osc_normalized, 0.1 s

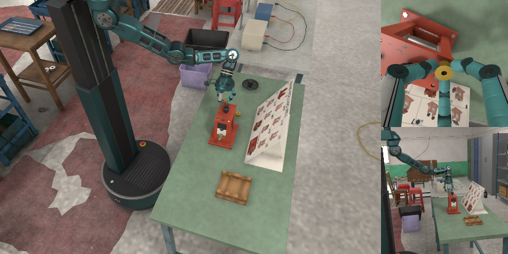R 570 190 206, 0 1 -100, -4 100 1, 23, tips 0 -20 152, 17 10 151, -17 10 152. Base. Camera 959 -838 1233, -33 57 -75, 88 48 -2

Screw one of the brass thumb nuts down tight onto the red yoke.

[0.006, 0.003, -0.002, -0.006, -0.001, -0.044, 0.86, 0.000, -0.028, 0.009, 0.032, 0.016, 0.013, -0.032, 0.019, 0.013, 0.000, 0.000, 0.000]
